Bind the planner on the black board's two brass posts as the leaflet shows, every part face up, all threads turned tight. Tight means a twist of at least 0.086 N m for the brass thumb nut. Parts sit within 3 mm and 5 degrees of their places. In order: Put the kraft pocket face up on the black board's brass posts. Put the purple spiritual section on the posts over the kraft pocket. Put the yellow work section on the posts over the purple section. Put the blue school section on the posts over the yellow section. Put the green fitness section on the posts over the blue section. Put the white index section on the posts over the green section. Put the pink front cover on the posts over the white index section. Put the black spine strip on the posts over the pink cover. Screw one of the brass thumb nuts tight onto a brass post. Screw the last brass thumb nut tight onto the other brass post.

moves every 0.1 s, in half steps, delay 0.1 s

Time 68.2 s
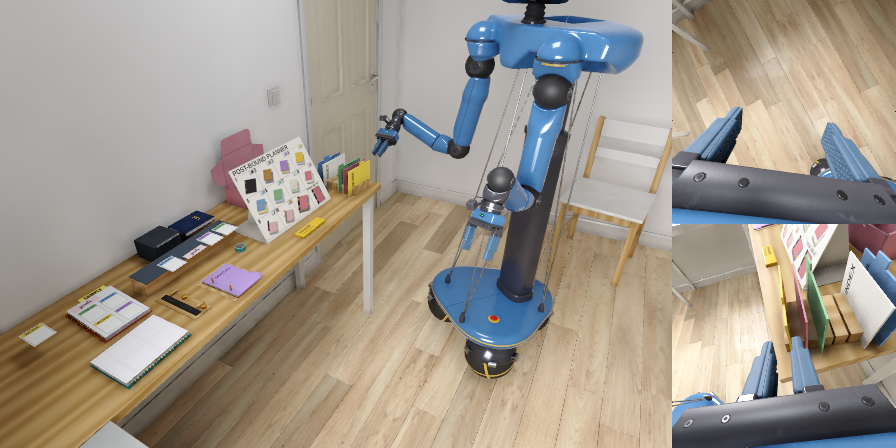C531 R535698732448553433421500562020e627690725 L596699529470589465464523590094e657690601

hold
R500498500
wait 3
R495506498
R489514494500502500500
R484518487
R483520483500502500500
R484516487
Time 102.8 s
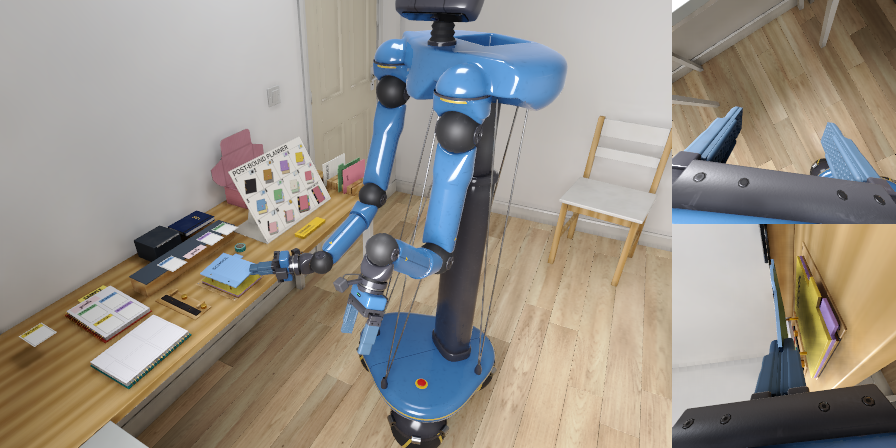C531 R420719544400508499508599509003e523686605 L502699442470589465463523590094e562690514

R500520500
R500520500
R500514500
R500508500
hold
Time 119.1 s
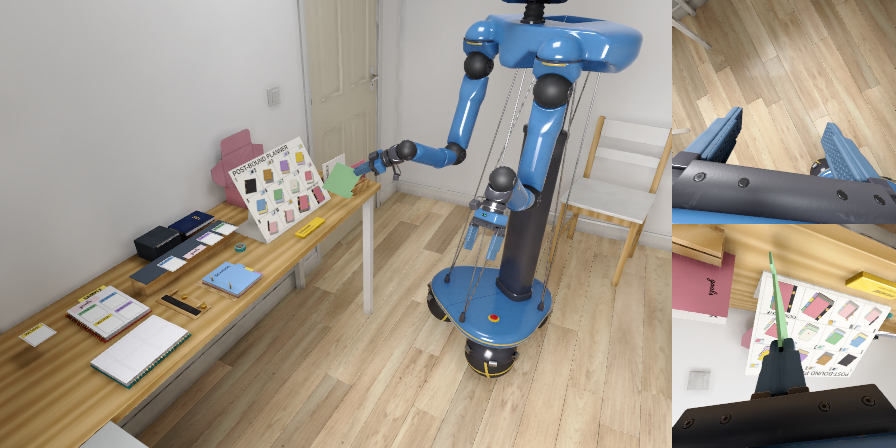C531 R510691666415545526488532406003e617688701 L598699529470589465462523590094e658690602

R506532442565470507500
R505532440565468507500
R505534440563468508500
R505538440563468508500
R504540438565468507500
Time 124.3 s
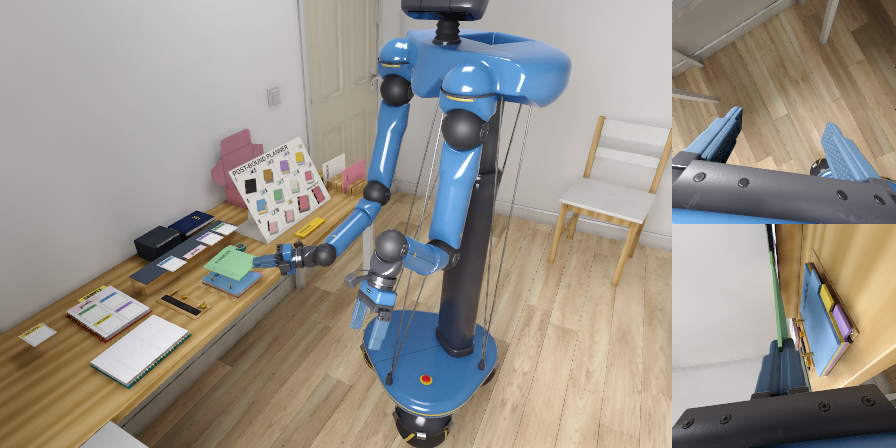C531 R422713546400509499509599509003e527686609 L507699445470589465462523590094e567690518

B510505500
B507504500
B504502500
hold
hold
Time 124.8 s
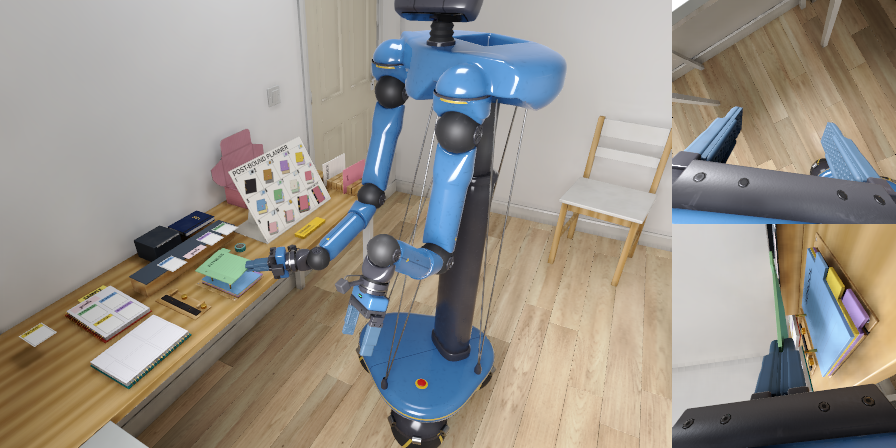C531 R417713542400509499509599509003e522686605 L503699441470589465462523590094e563690514

hold
hold
hold
R505508502
R511514506
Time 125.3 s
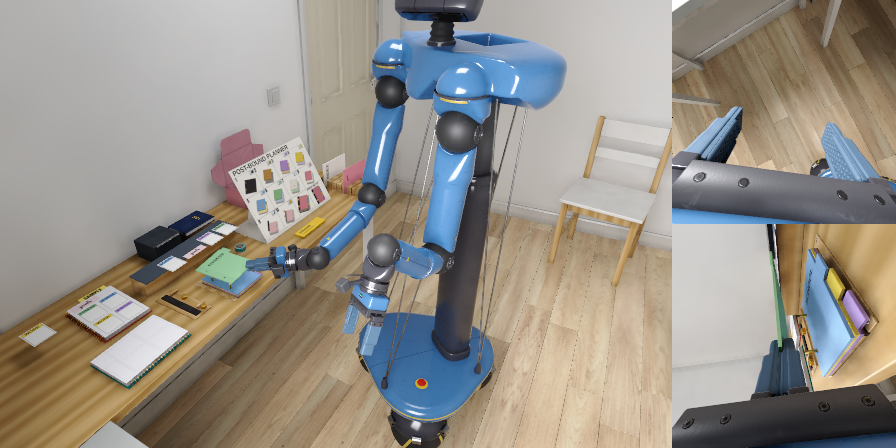C531 R418713543400509499508599508003e522686605 L503699441470589465462523590094e563690514

R512518508
R509518507
R506516504502500499500
R503512501
R500514500
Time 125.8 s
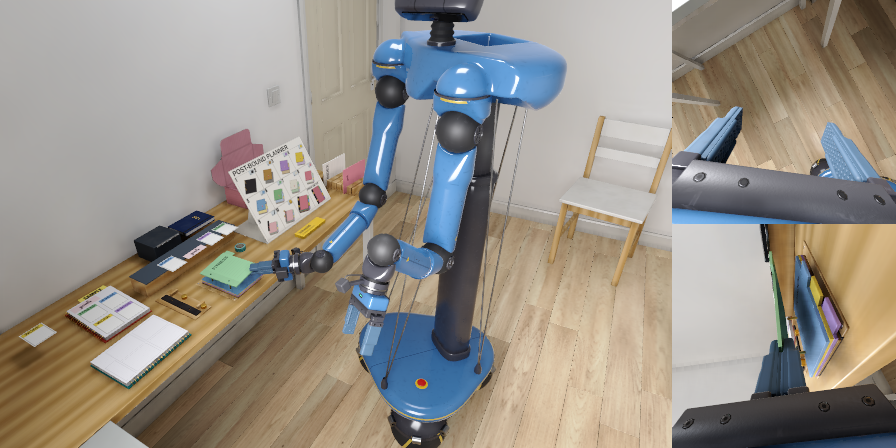C531 R420718544400509499509599509003e523686606 L503699441470589465462523590094e563690514

R500516500
R500516500
R500514500
hold
R500502500
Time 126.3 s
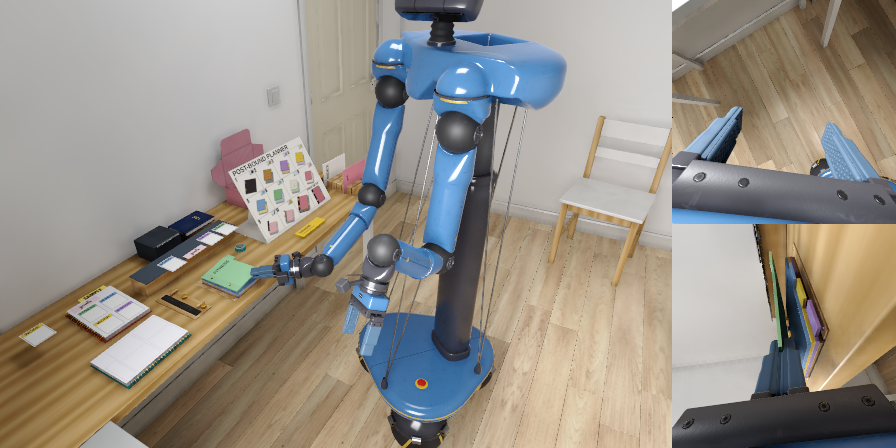C531 R420722544400509499509599509003e522686604 L503699441470589465462523590094e563690514

hold
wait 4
R501500502
hold
hold
hold
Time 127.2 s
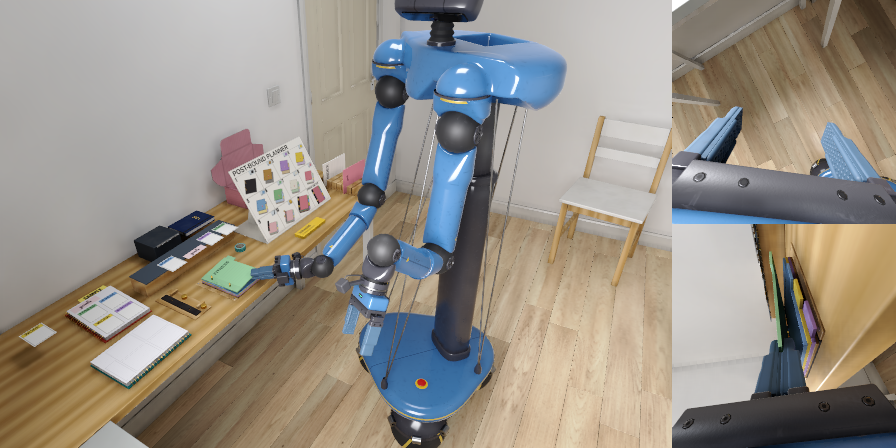C531 R420723544400509499509599509003e522686604 L503699441470589465462523590094e563690514

R503498501500502500510
R502498499500502500506
hold
hold
R503498503
R511498506
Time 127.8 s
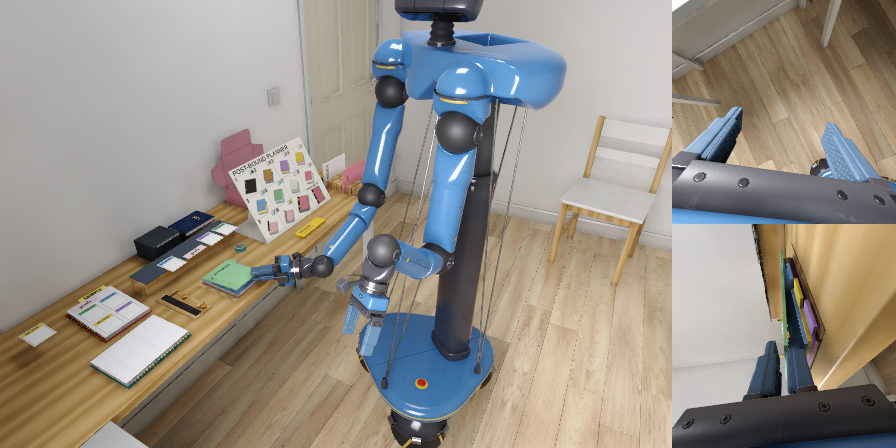C531 R420723544400509500509599509013e522685604 L503699441470589465462523590094e563690514

R523496510
R536494516
R544490520
R546486521
R538476515501500502512
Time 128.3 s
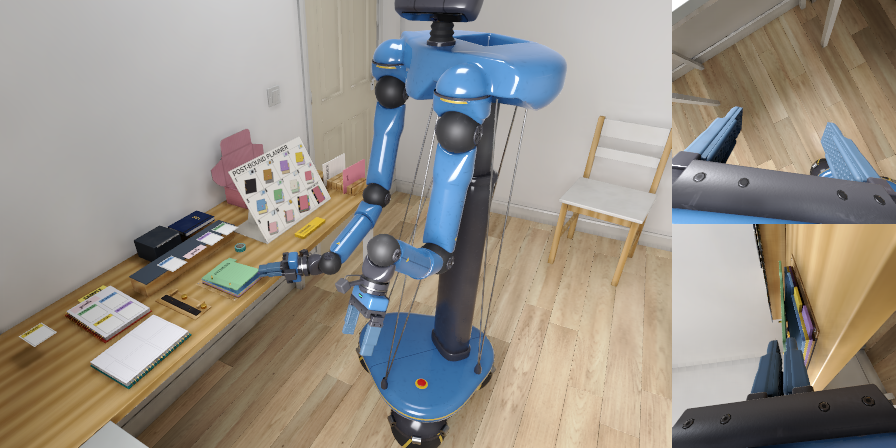C531 R428721548400509499509599509008e528688610 L503699441470589465462523590094e563690514

R521462509
R505458502
R497464499
R495474498
R496488500
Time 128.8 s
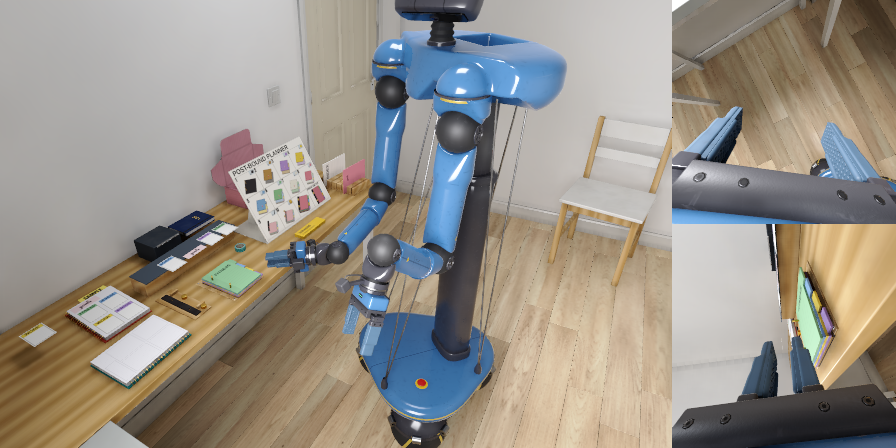C531 R433712550400509499509599509020e533690617 L503699441470589465462523590094e563690514

R497496499
hold
hold
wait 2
B498499500
B493497500
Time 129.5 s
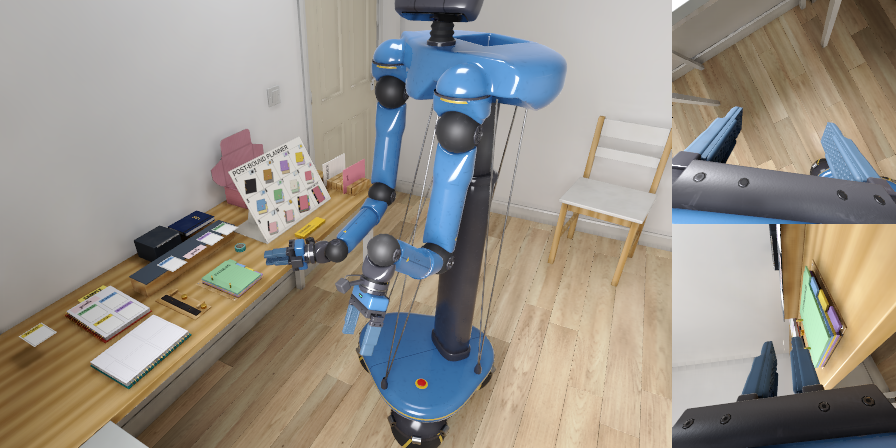C531 R432711550400509500509599510020e533690616 L503699441470589465462523590094e563690514

B485493500
B476489500
B468485500
B462483499
B456480499
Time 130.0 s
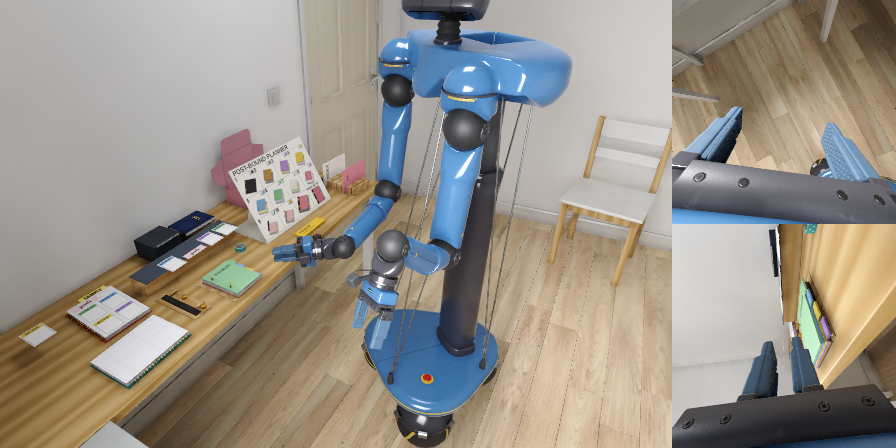C531 R440711557400509500509599510020e541690623 L511699448471589465462523590094e571690522

B451478499
B447476500
B444474500
B441472499
B439472499
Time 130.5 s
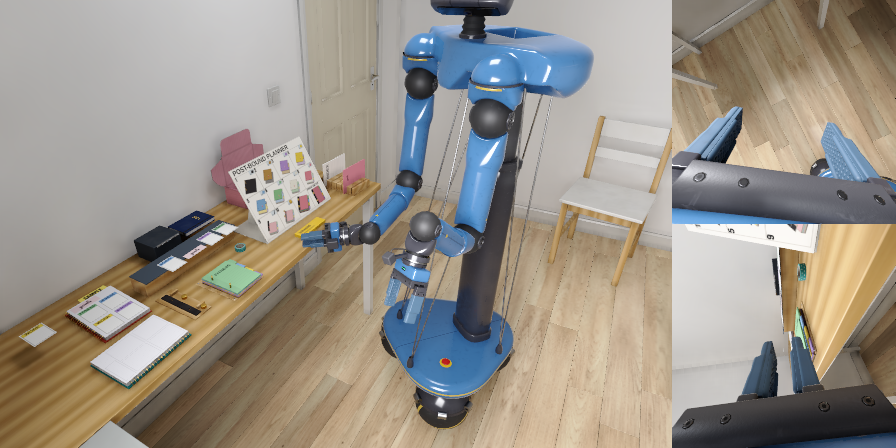C531 R463711577400509500509599510020e564690644 L533699469470589465462523590094e594690542

B438472499
B438472499
B440472499
B442473500
B446475500
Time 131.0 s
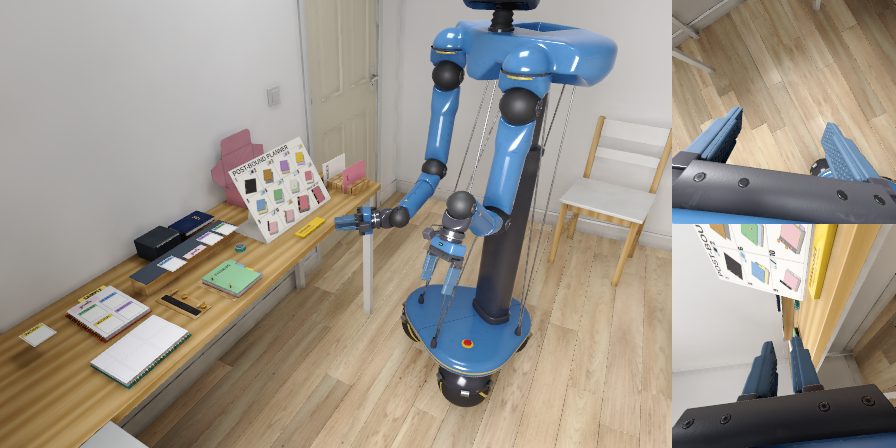C531 R491711603400509500509599509020e592690669 L561699495470589465463523590094e622690567

B450477499
B455480499
B461482500
B468485500
B474488500
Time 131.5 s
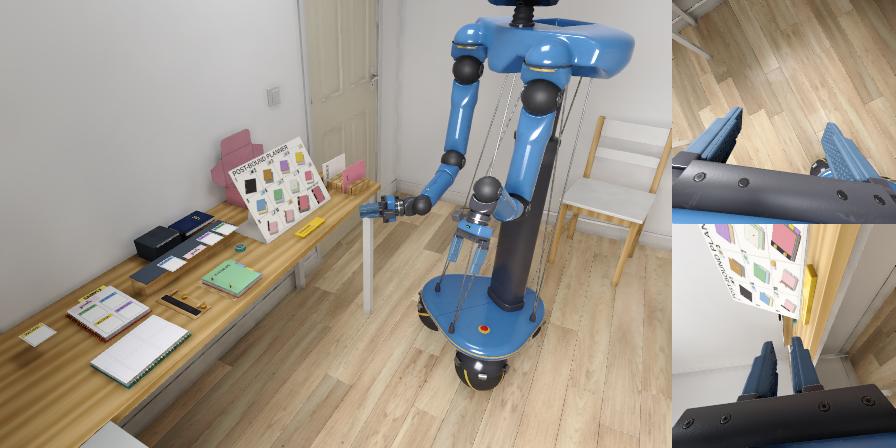C531 R514711623400508500508599509020e614690689 L584698514470589465463523590094e644690587

R497502499 B482492500
B490496500
hold
hold
hold
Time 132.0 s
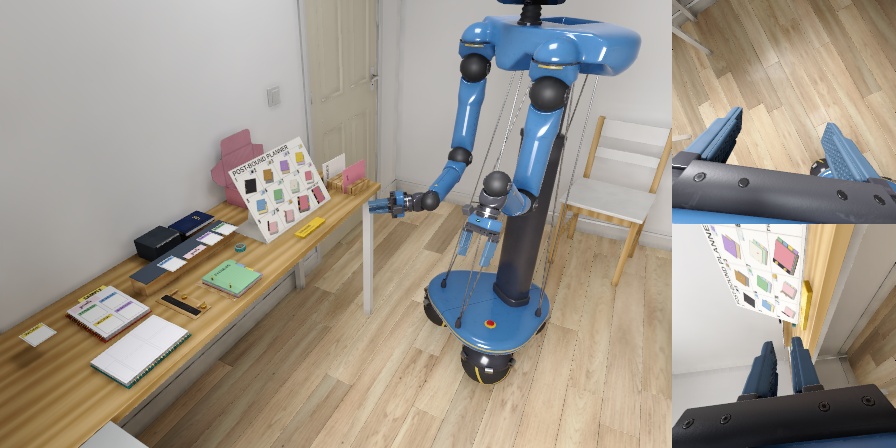C531 R521711630400508500508599509020e622690695 L591698521470589465463523590094e651690593

hold
hold
R501494515491506499500 B500500500
R498492529480512497500
R494488547466522494500
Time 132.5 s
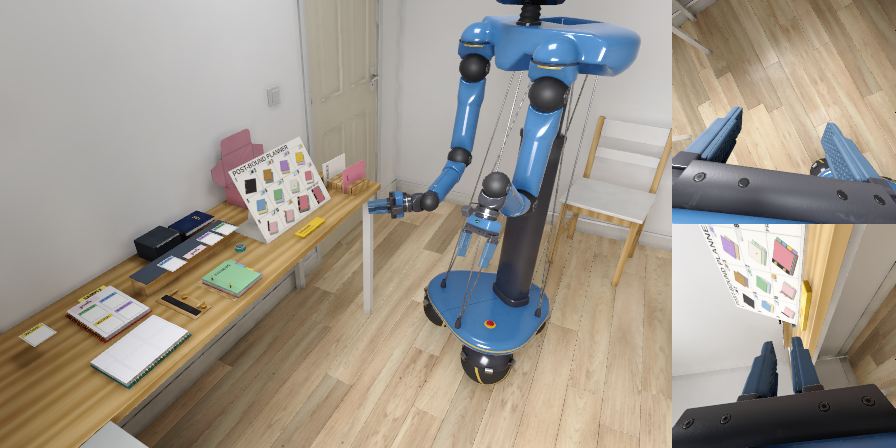C531 R520710630400509502509599507020e621690695 L590699520470589465463523590094e651690593

R493484567452530493500
R494482579446536493500
R495480583443538492500
R495480583441538492500
R495482583441538492500
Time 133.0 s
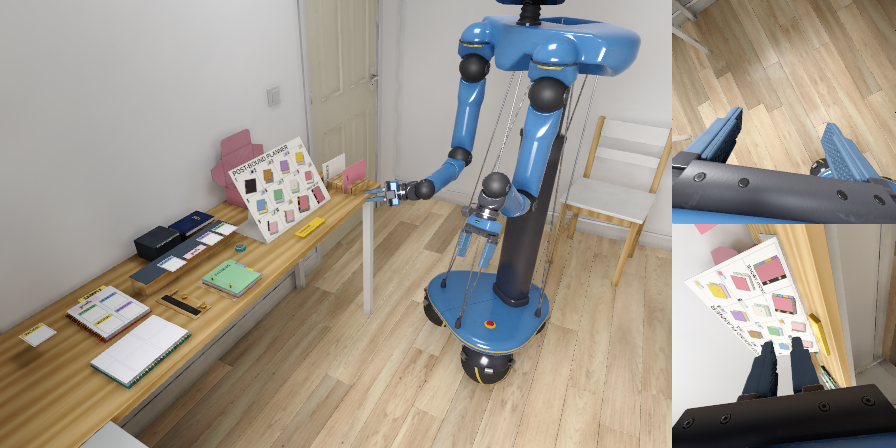C531 R519706649405521523511591460020e623691699 L590699520470589465463523590094e651690593

R495484581441538492500
R496482579441538492500
R496482579443538490500
R497484576443538490500
R497484576441540492500
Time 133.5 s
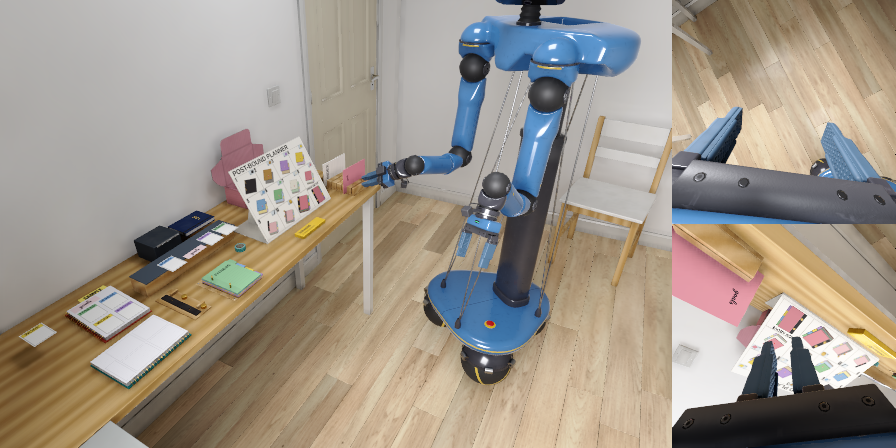C531 R517701671419547536494554416020e623691702 L590699520470589465463523590094e651690593

R496482574441540492500
R496482572443538492500
R496484572443538492500
R496484572441538492500
R496484572441538491500
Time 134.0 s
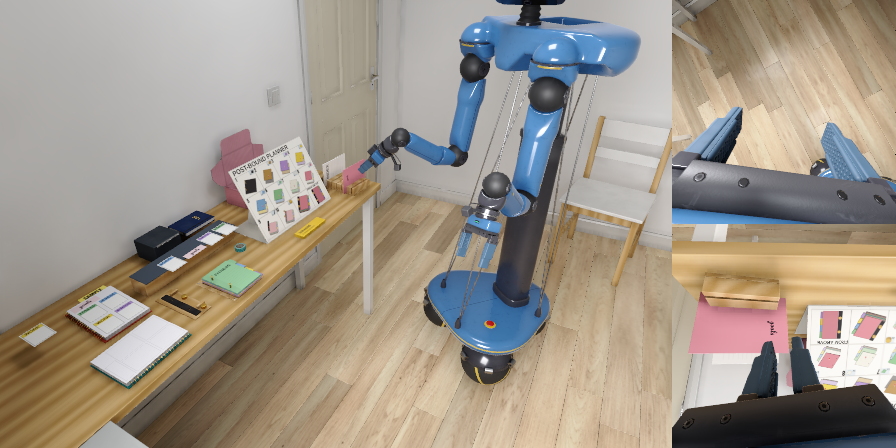C531 R516697692437572529462504408020e619691704 L590699520470589465463523590094e651690593

R497484570443538490500
R496486568443538492500
R494488569441538492500
R494492569441538491500
R494496569443538490500
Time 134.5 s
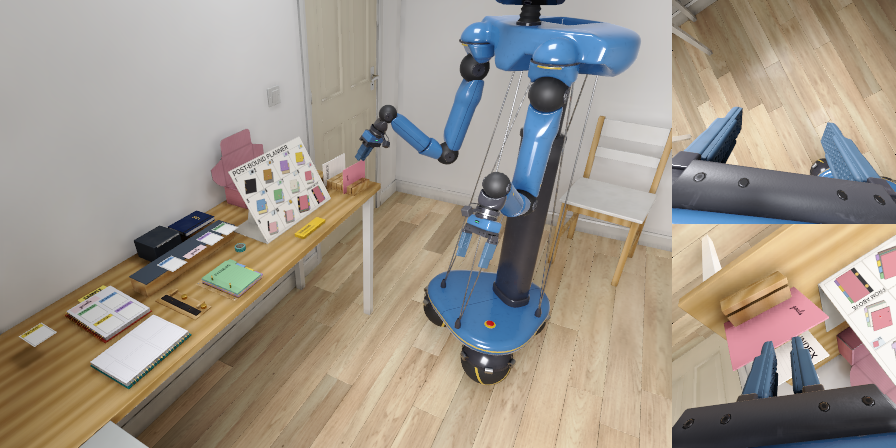C531 R515693711450586503431462439020e609689709 L590699520470589465463523590094e651690593

R494498569443538490500
R493500567443538490500
R493498567443536490500
R492498569442536488500
R495502570441536486500
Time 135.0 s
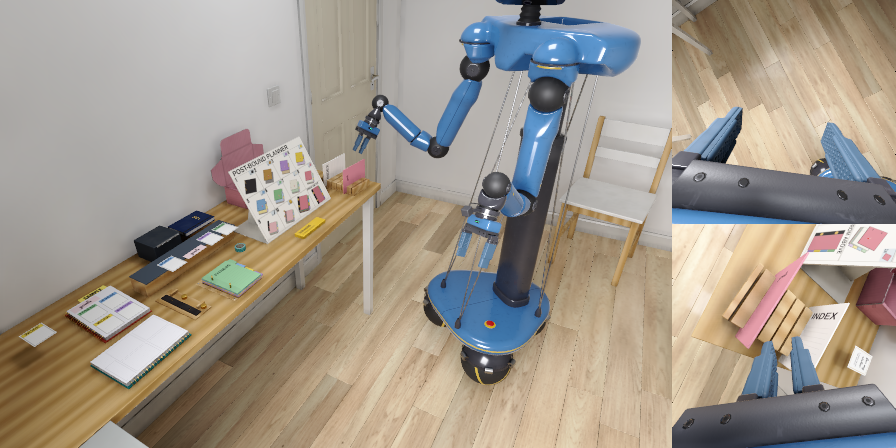C531 R513692731454584472413451494020e602686721 L590699520470589465463523590094e651690593

R497506572440534484500
R497506572442534484500
R496506572442534482500
R494508569444532483500
R490512551454528486500
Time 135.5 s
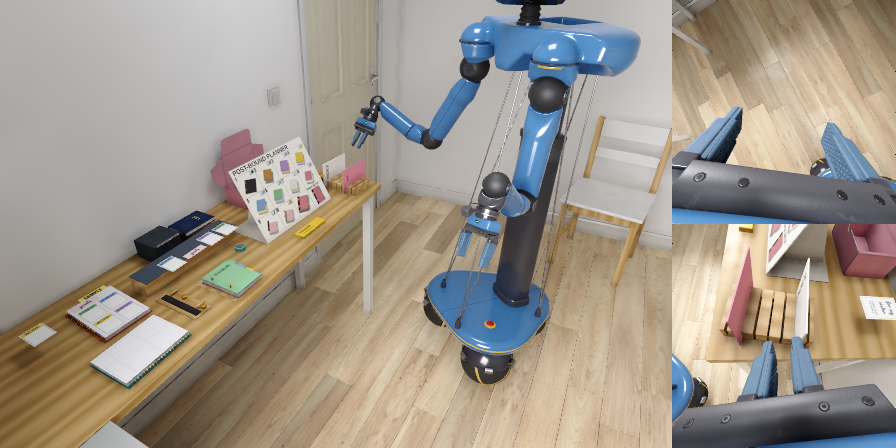C531 R512694751452566443414477546020e598681735 L590699520470589465463523590094e651690593

R484516530466522489500
R484516508481512495500
R487512494493504498500
R493506492497502499500
hold
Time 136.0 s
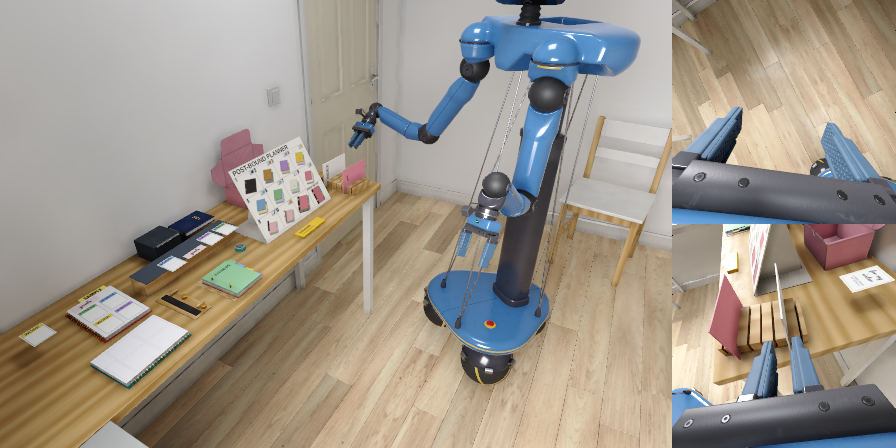C531 R508698758447553434422500563020e596678741 L590699520470589465463523590094e651690593

hold
hold
R496504495
R491510486
R483516479
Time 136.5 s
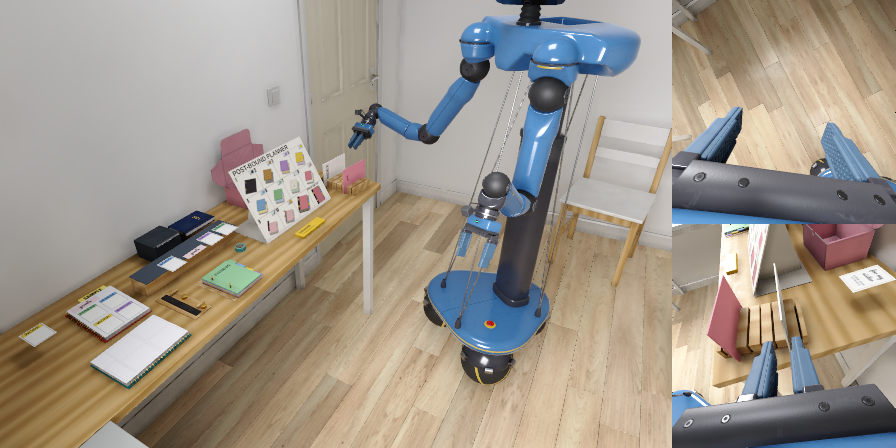C531 R508698757446553434423501563020e596678741 L590699520470589465463523590094e651690593

R477522473
R472526466
R471528464
R473526468
R479522474
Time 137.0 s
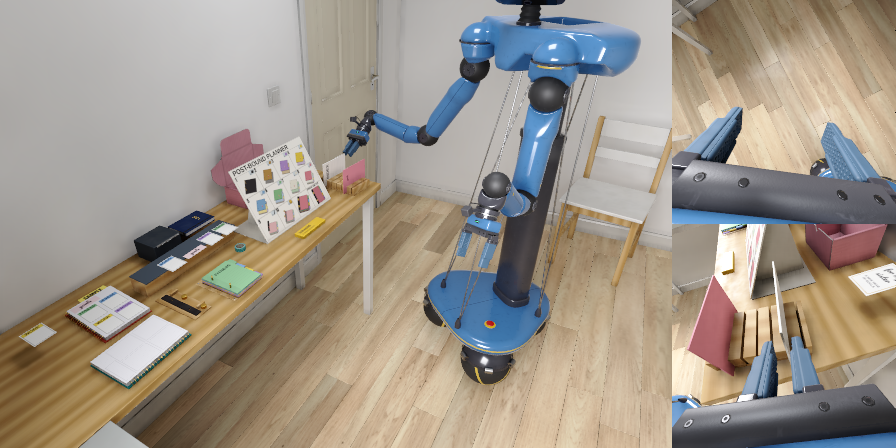C531 R501705749447553434423501563020e594679737 L590699520470589465463523590094e651690593

R485514482
R491508488
hold
R500500500500498500500
R500498500500498500480
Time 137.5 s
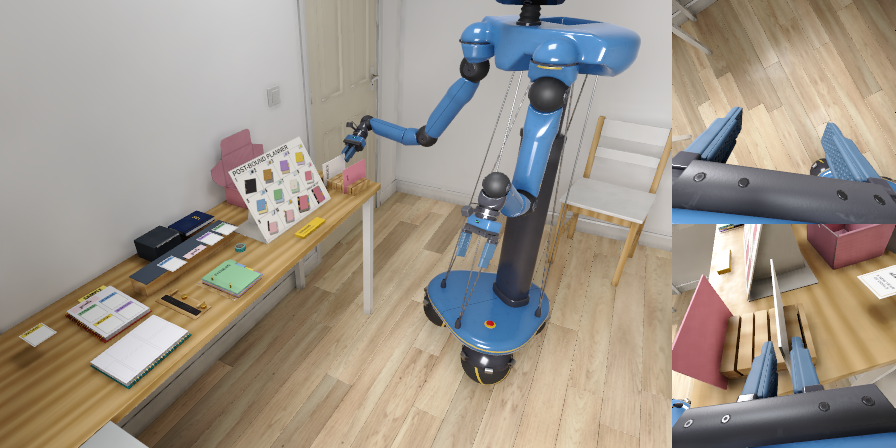C531 R497708744447553434423501563020e593679736 L590699520470589465463523590094e651690593

hold
hold
hold
R501500502
hold
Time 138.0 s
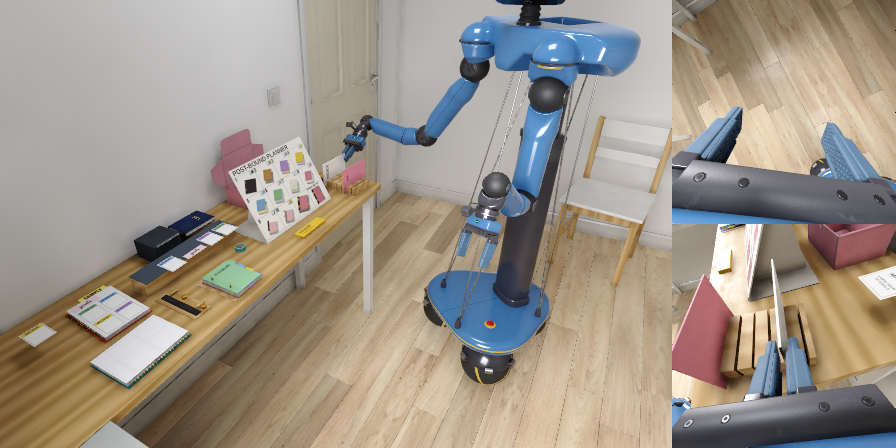C531 R497708744447553434422501563005e593679736 L590699520470589465463523590094e651690593

hold
hold
R500492500
R500482500
R500464500
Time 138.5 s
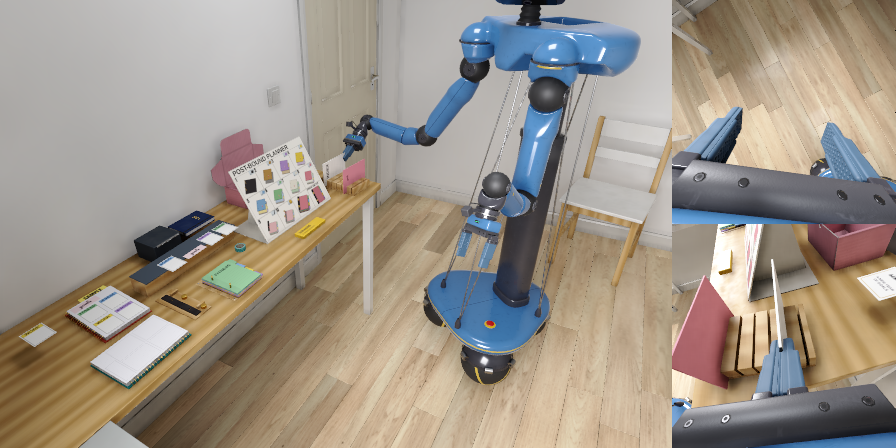C531 R497707745447553434422501563002e593679736 L590699520470589465463523590094e651690593

R502446499501500502500
R502424499
R500410496501498502500
R501410485508494505500
R503422469519486510500
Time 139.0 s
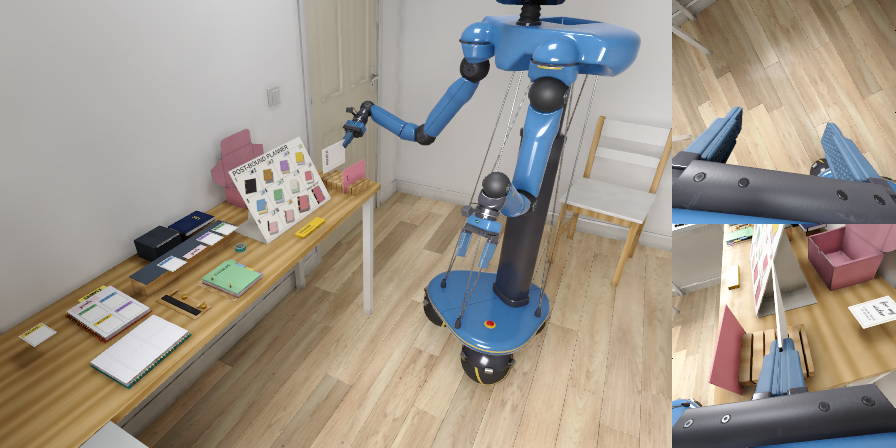C531 R498688744447554434422498562002e591678737 L590699520470589465463523590094e651690593

R505446445534476515500
R506470427545468521500
R508486415551464526500
R508490414553462527500
R507494418555462526500
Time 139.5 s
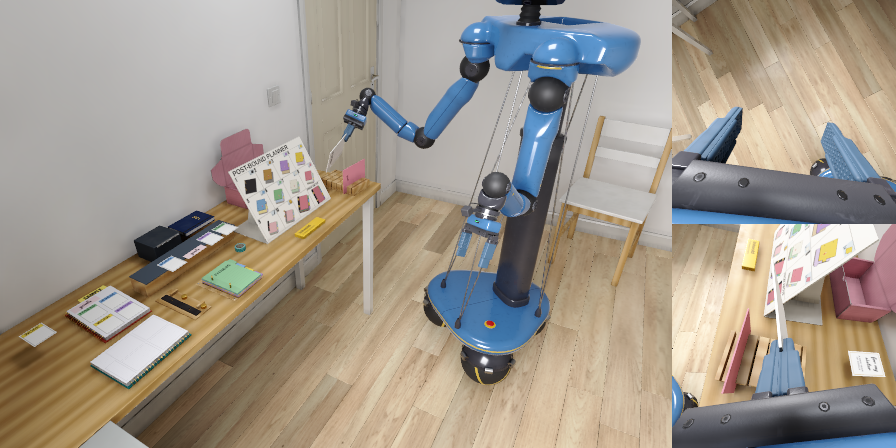C531 R499678726452568445412464532002e589679730 L590699520470589465463523590094e651690593

R508496420554462524500
R509500422555462522500
R507504424557462521500
R506506427557462519500
R507506429557462519500
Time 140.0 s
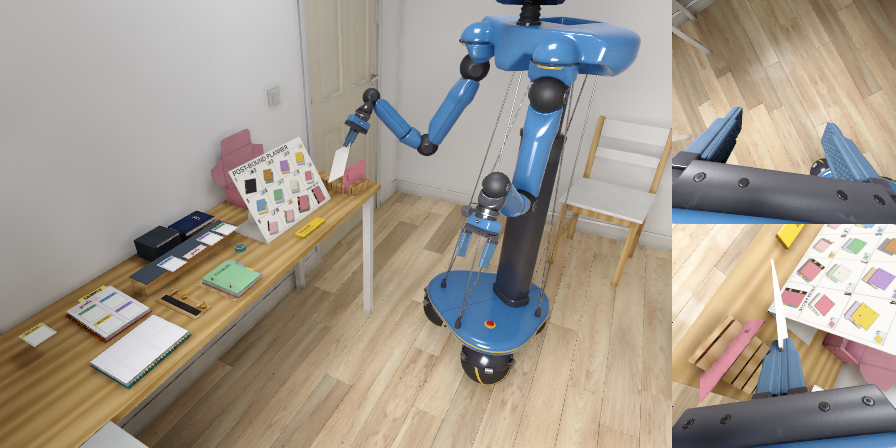C531 R501678704451582469422443473002e590682715 L590699520470589465463523590094e651690593

R508508431557464519500
R506512431558464518500
R505516436560464516500
R508520437560466516500
R507522440561466515500
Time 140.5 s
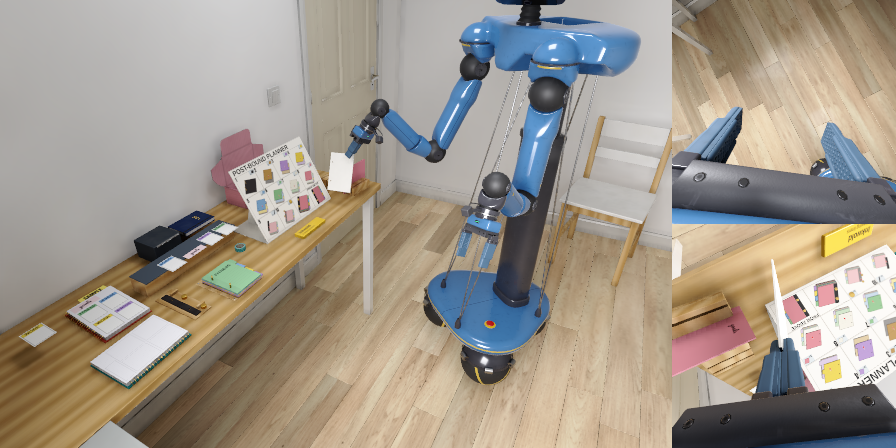C531 R503682685443582498450464422002e595684701 L590699520470589465463523590094e651690593

R507522440561466515500
R505522440561466515500
R505524440561466513500
R502526439561466513500
R502530439561466513500
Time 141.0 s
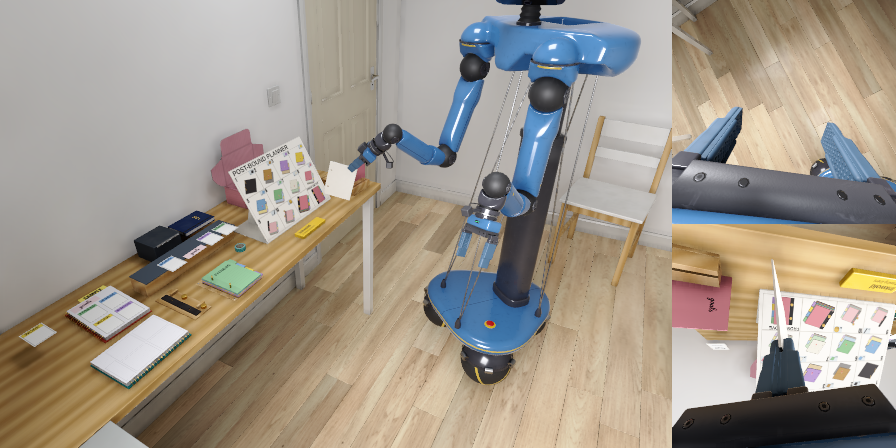C531 R504688668429566523482514403002e605686693 L590699520470589465463523590094e651690593

R502532439561466513500
R502532439561464513500
R502532437561464513500
R501532435561464513500
R501534435561464513500
